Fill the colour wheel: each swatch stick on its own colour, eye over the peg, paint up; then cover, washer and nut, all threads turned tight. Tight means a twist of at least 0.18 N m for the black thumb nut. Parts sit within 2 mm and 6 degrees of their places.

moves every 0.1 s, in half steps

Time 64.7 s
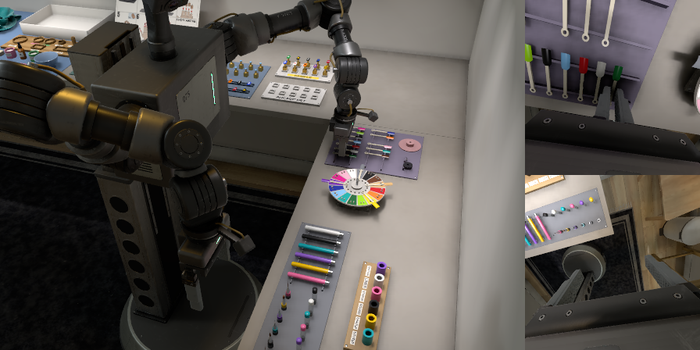C540 R474691401500600500466500406110e414598407 L558756583500600500469500405010e551657635

hold
hold
hold
L500502500500500500497
hold
L500502500500500500497
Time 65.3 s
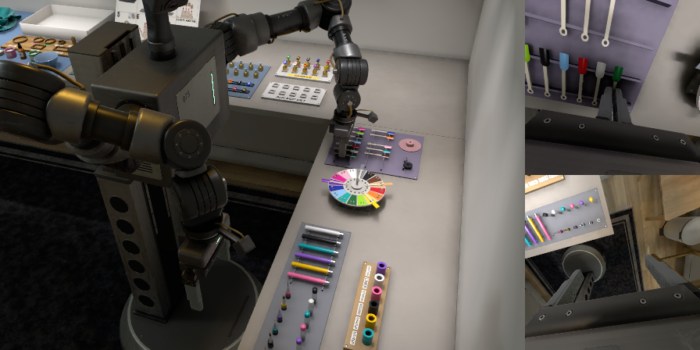C540 R474691401500600500466500406110e414598407 L558757583500600499470500405005e551658635

L500504500500500500497
hold
hold
L500492500
L499440498
L499380496500504500500
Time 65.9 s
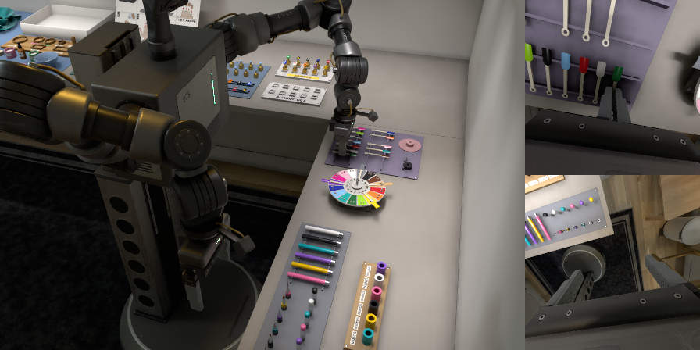C540 R474691401500600500466500406110e414598407 L558754582500600499470499405004e550656636

L500350477502516499500e483398495
L498358453503534500500e491392466
L498384414501560502500e500390420
L500412382501584502500e509406390
L499452359501600502500e517438365
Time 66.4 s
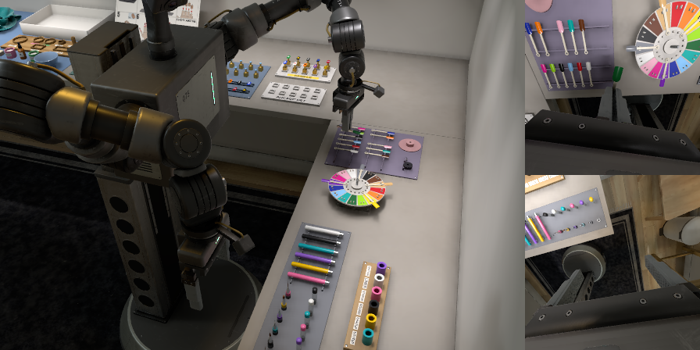C540 R474691401500600500466500406110e414598407 L558723568500600500438500422004e549633624

L498490348500608500500e520472350
L498538345500610500500e525514343
L498574348497610500500
L498602358497602500500
L500610379497588500500
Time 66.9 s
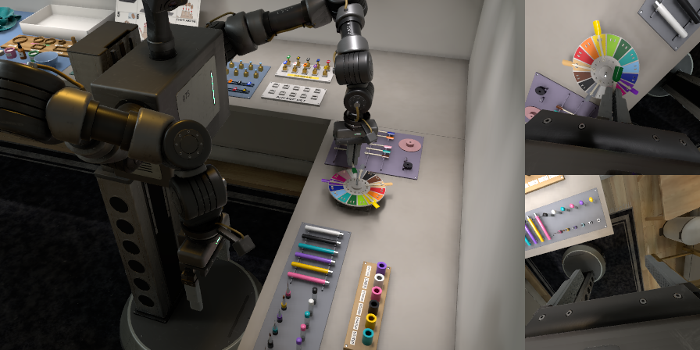C540 R474691401500600500466500406110e414598407 L558732532499600501400499500004e555636587

L501596415499562498500
L500572449499538498500
L501540479
L501518494499506498500
hold
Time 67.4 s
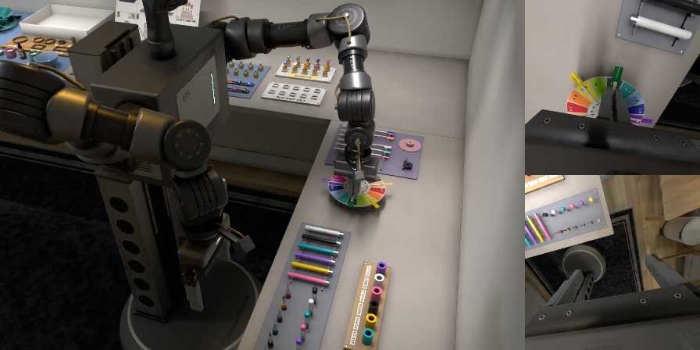C540 R474691401500600500466500406110e414598407 L558746519500600500405500531004e555647572

hold
hold
L500506503
L501510504
L501514504
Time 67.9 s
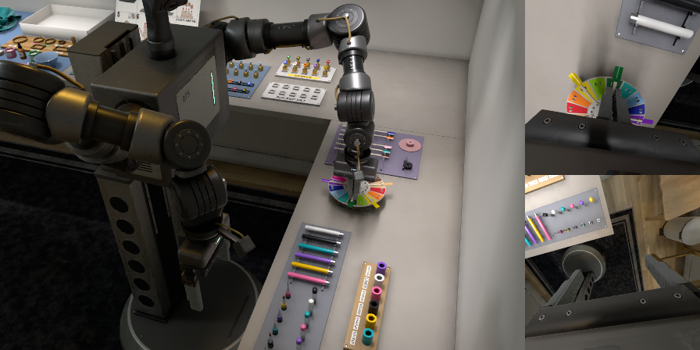C540 R474691401500600500466500406110e414598407 L558747519500600500405500531004e555647572

L501514502
L500510500
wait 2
L500502500
hold
L500502500500500500510
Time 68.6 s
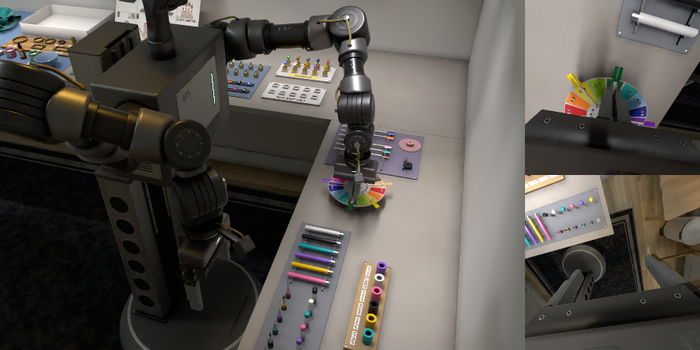C540 R474691401500600500466500406110e414598407 L558749520500600500405500531004e555648572

L500502500500500500506
hold
hold
L500492500
L501476502
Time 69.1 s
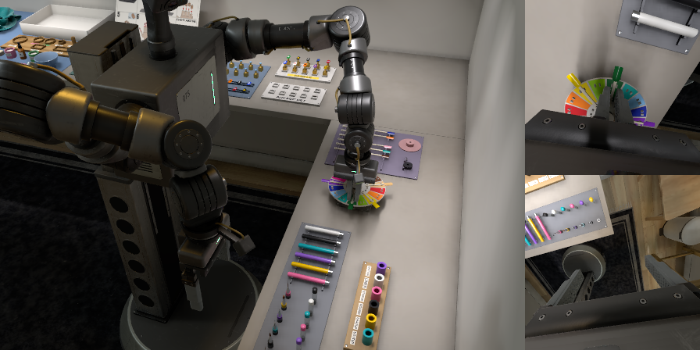C540 R474691401500600500466500406110e414598407 L558748520500600500405500531010e555648572

L503462510500492500500
L509460524500482500500
L521462548500466500500
L532470575498446501500
L545478600498428501500
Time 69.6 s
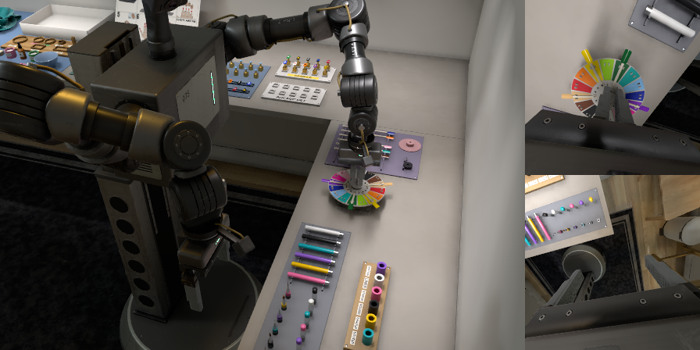C540 R474691400500600500466500406110e414598407 L562739528500600500401500511010e556642582

L551486618500414500500e506490613
L556498627500408500500e502498617
L556514630500406500500
L556532630501406502500
L555550628501406502500
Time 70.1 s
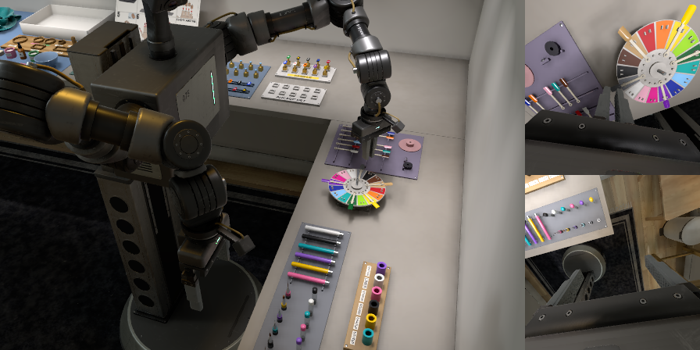C540 R474691401500600500466500406110e414598407 L574739558500600500420500439010e556645610

L551562618500412500500
L544566603502424499500
L534560578502444499500
L521546548502464499500
L510528525500482500500
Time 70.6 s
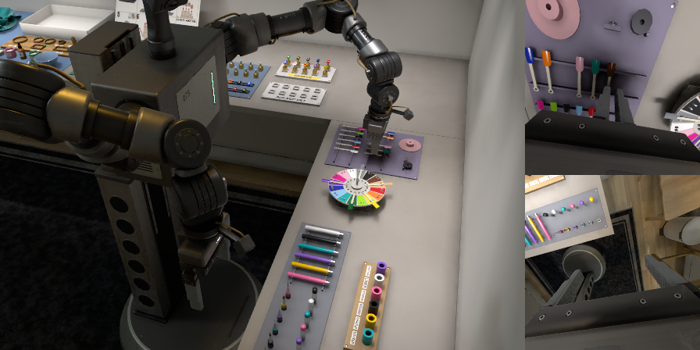C540 R474691401500600500466500406110e414598407 L584753580500600500466500406010e555656625

L505514509
hold
L500502500502500499500
hold
hold
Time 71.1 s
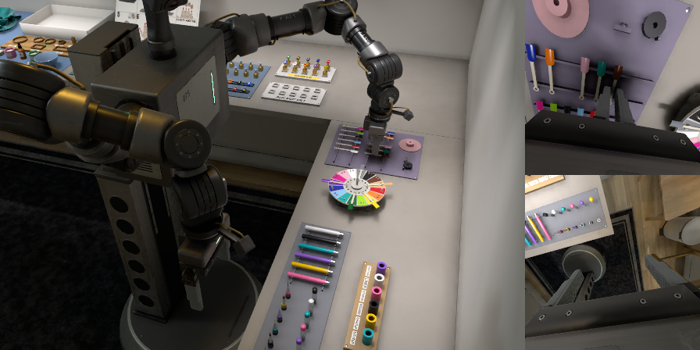C540 R474691401500600500466500406110e414598407 L584755581500600500469500405010e554657626

L499506498
L497510500
L497516500
L498516501
L500512500
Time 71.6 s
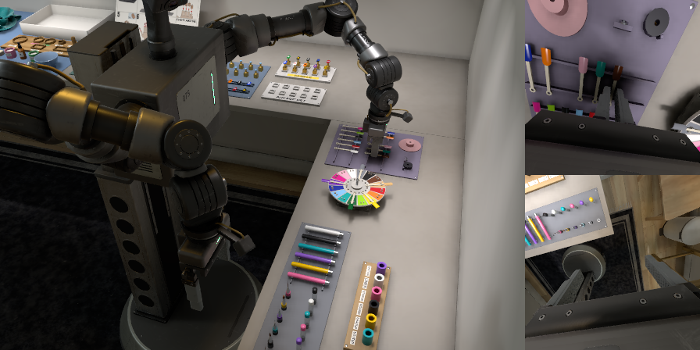C540 R474691401500600500466500406110e414598407 L584757581500600500469500405010e555659625

L500506500500498500500
hold
hold
L500502500500500500497
hold
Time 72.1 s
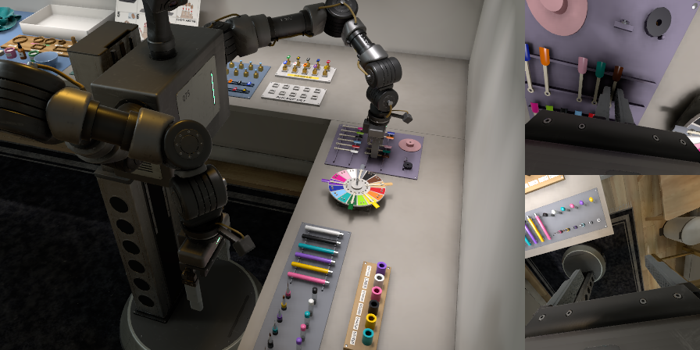C540 R474691401500600500466500406110e414598407 L584757581500600500470500405010e555659625

L500502500500500500497
L500502500500500500497
hold
hold
L500496500e498486504
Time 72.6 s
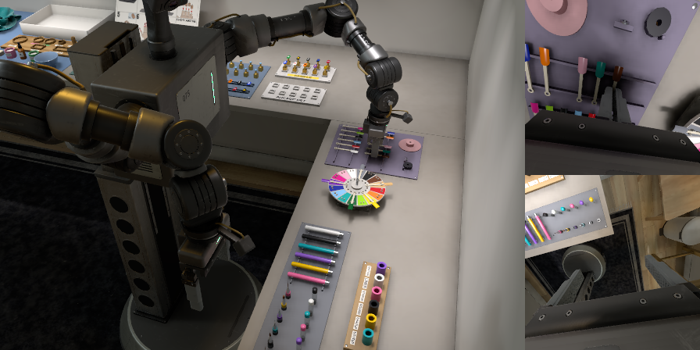C540 R474691401500600500466500406110e414598407 L584757581500600500470500405004e555659625

L500466500e495468507
L499434493500496500500e494454505
L492422465500482500500e497450493
L484434433500464500500e505458462
L476462394500444500500
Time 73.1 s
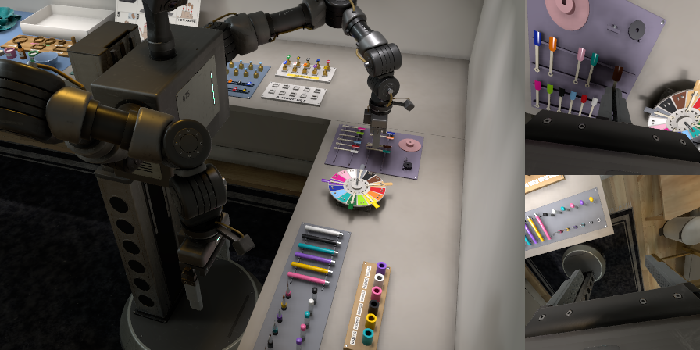C540 R474691401500600500466500406110e414598407 L582743573501600500485500401004e554651623

L473486368500430500500
L468510356501424502500
L469522360498424501500e514508373
L475526389498440501500e506506400
L483522429499460498500e501504435
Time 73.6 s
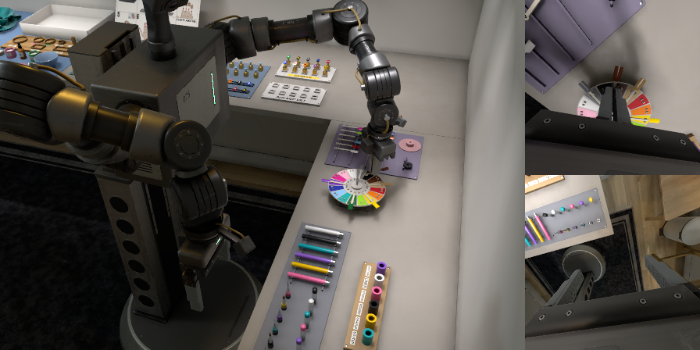C540 R474691400500600500466500406110e414598407 L576745542500600500540500408004e559652597

L491514466500480500500
hold
hold
hold
hold
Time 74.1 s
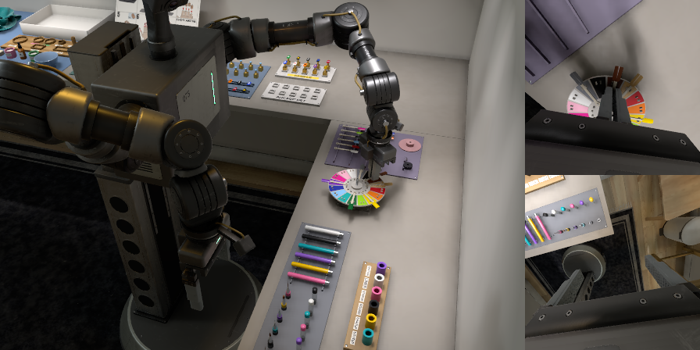C540 R474691401500600500466500406110e414598407 L575746540500600500545500411004e559654593

L500506500
L501510502
L501514502
L500514500
L500510500
